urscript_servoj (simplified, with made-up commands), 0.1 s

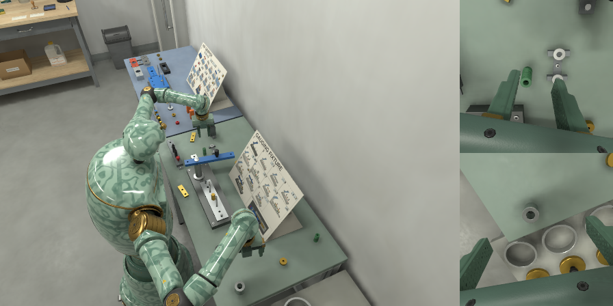R joints 138 78 -109 118 -121 129 -93, 390 -384 211, 0 -1 -100, 100 -6 0, 110. L joints 110 81 -95 120 131 -113 -19, 398 385 117, 0 -1 -100, 100 -10 0, 38. Torso joints 280. Base. Camera 226 -871 1252, 17 68 -71, 97 -26 -2
right: servoj([2.4157, 1.3638, -1.9063, 2.0619, -2.1185, 2.2584, -1.6161])
right: rq_move(0)
left: servoj([1.9130, 1.4191, -1.6655, 2.1006, 2.2861, -1.9753, -0.3373])
left: rq_move(166)
set_torso([0.280])
set_base([0.000, 0.000, 0.0000])

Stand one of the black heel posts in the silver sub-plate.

right: servoj([2.4158, 1.3665, -1.9073, 2.0606, -2.1199, 2.2585, -1.6200])
left: servoj([1.9131, 1.4163, -1.6658, 2.1022, 2.2844, -1.9762, -0.3324])
set_base([0.000, -0.002, 0.0101])
